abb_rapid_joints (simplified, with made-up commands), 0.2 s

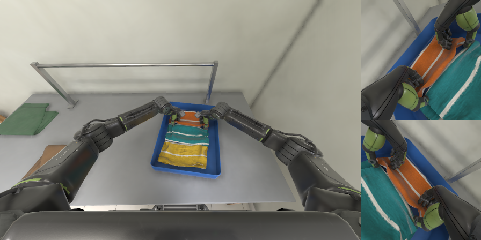R joints 49 33 -66 84 41 -60 39, 543 -142 32, -15 3 -99, 97 21 -14, 33, tips 15 23 124, 21 71 125, 4 71 125, -13 71 122, -27 73 109. L joints 57 17 -74 67 49 -55 24, 569 29 32, -14 2 -99, -87 47 13, 33, tips 15 -23 124, 21 -71 125, 4 -71 125, -13 -71 122, -28 -73 110. Torso joints 472. Base. Head 0 52. Camera 100 -1 653, 61 0 -79, 0 -100 0
T_ROB_R: MoveAbsJ [48.8,33.1,-66.0,84.1,41.5,-60.0,38.9], v10, fine, tool0;
T_ROB_R: g_MoveTo 33.1;
T_ROB_R: Set_thumb [14.9,22.8,124.1];
T_ROB_R: Set_index [21.0,71.1,125.3];
T_ROB_R: Set_middle [4.0,70.6,125.0];
T_ROB_R: Set_ring [-12.8,71.2,121.8];
T_ROB_R: Set_little [-27.2,73.1,109.5];
T_ROB_L: MoveAbsJ [57.0,16.7,-73.7,67.5,49.4,-54.5,24.1], v10, fine, tool0;
T_ROB_L: g_MoveTo 33.4;
T_ROB_L: Set_thumb [15.0,-22.6,124.1];
T_ROB_L: Set_index [20.8,-71.1,125.3];
T_ROB_L: Set_middle [3.9,-71.0,125.0];
T_ROB_L: Set_ring [-12.9,-71.4,121.8];
T_ROB_L: Set_little [-27.9,-73.2,109.6];
Set_torso [471.7];
Set_base [0.0,0.0,0.0];
Set_head [0.0,52.1];

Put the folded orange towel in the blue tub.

T_ROB_R: MoveAbsJ [49.2,32.9,-65.9,83.7,42.8,-60.7,38.3], v10, fine, tool0;
T_ROB_R: g_MoveTo 32.9;
T_ROB_R: Set_thumb [15.0,22.5,124.1];
T_ROB_R: Set_index [21.0,71.4,125.4];
T_ROB_R: Set_middle [4.0,70.7,124.9];
T_ROB_R: Set_ring [-12.8,71.6,121.8];
T_ROB_R: Set_little [-27.1,73.3,109.5];
T_ROB_L: MoveAbsJ [57.3,16.3,-73.5,66.7,50.7,-55.3,23.3], v20, fine, tool0;
T_ROB_L: g_MoveTo 33.2;
T_ROB_L: Set_thumb [15.1,-22.3,124.1];
T_ROB_L: Set_index [20.8,-71.2,125.3];
T_ROB_L: Set_ring [-12.8,-71.5,121.8];
T_ROB_L: Set_little [-27.8,-73.4,109.6];
